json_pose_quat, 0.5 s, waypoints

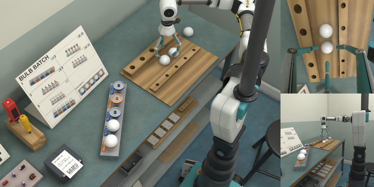R 511 -294 82, 0 1 -100, -75 66 1, 72, tips 0 -43 199, 37 21 199, -37 21 199. Base. Camera -160 900 1488, 35 -50 -79, -82 -57 0
{"arm": {"position": [0.511, -0.294, 0.082], "rotation": [0.001, 0.414, -0.910, -0.004], "gripper": 0.072, "thumb": [0.000, -0.043, 0.199], "index": [0.037, 0.021, 0.199], "middle": [-0.037, 0.021, 0.199]}, "base": [0.000, 0.000, 0.000]}

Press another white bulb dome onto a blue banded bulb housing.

{"arm": {"position": [0.510, -0.297, 0.076], "rotation": [0.002, 0.413, -0.911, -0.003], "gripper": 0.073, "middle": [-0.037, 0.022, 0.199]}}
